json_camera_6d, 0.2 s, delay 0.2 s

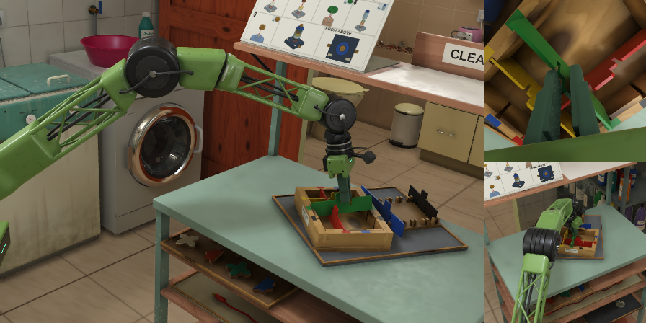R 274 106 1543, 17 94 29, -35 33 -88, 12. Base. Camera 767, 7 -92 -39
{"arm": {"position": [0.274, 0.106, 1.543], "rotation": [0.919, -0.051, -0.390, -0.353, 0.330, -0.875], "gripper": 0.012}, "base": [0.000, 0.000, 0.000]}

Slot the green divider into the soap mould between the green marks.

{"arm": {"position": [0.272, 0.104, 1.544], "rotation": [0.985, -0.130, -0.117, -0.059, 0.381, -0.923], "gripper": 0.004}, "base": [0.000, 0.000, 0.000]}
